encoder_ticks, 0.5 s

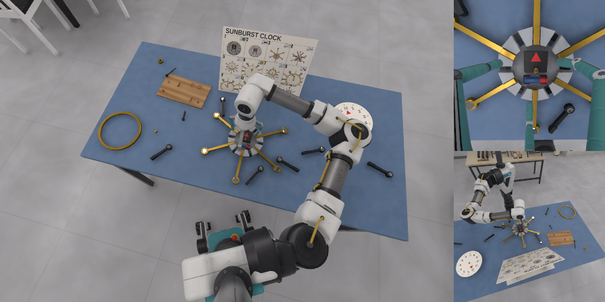R joints 93 50 -80 103 -92 98 21, 519 -178 878, 0 0 -100, -84 -54 0, 113, tips 0 -62 199, 56 32 199, -53 32 199. Torso joints 255. Base. Camera 141 -20 1752, 35 -8 -93, -22 -98 0
3101,2612,1143,3220,1004,3161,2282,113,0,-62,199,56,32,199,-53,32,199,255,0,0,2048

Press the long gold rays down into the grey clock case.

3099,2618,1146,3222,1005,3162,2426,112,0,-62,199,55,31,199,-54,32,199,255,0,0,2048
